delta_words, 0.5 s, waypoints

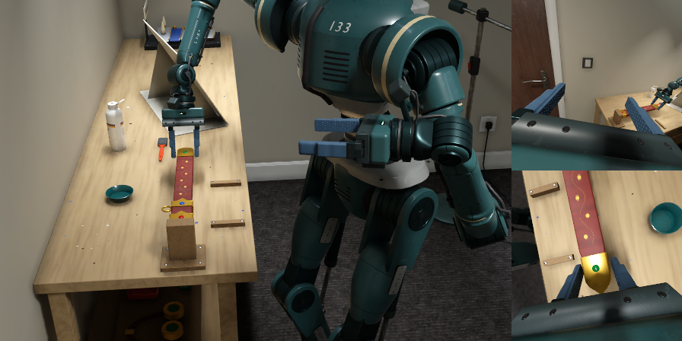R -208 803 1585, 2 91 -40, -100 0 -6, 51. L 85 454 948, -96 7 27, 28 13 95, 110. Base. Camera 890, -1 48 88, 100 2 0

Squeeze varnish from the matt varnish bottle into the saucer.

R up 16 away 4 tipaway 0 open 12 L right 0 tipaway 0
